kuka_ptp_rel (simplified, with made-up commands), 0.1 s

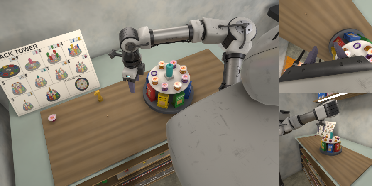R joints 47 108 -80 119 -69 90 22, 633 106 187, -1 -1 -100, 77 -64 0, 54. Torso joints 603. Base. Camera 82 297 862, 58 -22 -78, -42 -91 -6

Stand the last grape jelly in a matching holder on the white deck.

PTP_REL {A1 -4.12, A2 -0.08, A3 -1.94, A4 -2.10, A5 -1.14, A6 -0.73, A7 0.77}
